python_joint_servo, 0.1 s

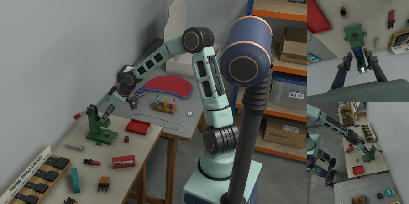R joints 40 30 33 111 -13 14 -13, 611 -83 145, 51 9 -85, -16 99 1, 46. Torso joints 399. Base. Camera -209 946 1121, 40 -72 -57, -87 -49 1
arm.servo_j([0.703, 0.527, 0.571, 1.945, -0.223, 0.241, -0.220])
arm.gripper.move(0.046)
torso.move(0.399)
base.move(0.000, 0.000, 0.000)

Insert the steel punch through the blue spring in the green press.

arm.servo_j([0.738, 0.488, 0.609, 1.951, -0.202, 0.276, -0.231])
